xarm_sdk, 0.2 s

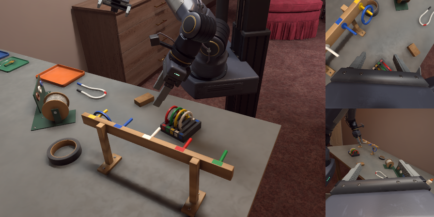R 430 -76 273, 12 99 -11, 93 -8 36, 110. L 291 461 160, 52 -5 -85, -9 -100 0, 81. Camera 322 1131 580, -5 -81 -58, -99 10 -6
right.set_servo_cartesian([429.8, -75.6, 272.5, 106.6, -67.7, 157.5])
right.set_gripper_position(850)
left.set_servo_cartesian([291.0, 461.2, 160.3, 179.8, -31.6, -5.4])
left.set_gripper_position(624)

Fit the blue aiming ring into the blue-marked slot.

right.set_servo_cartesian([429.6, -75.6, 272.6, 106.4, -67.7, 157.6])
left.set_servo_cartesian([315.0, 461.7, 164.4, 180.0, -31.8, 4.3])
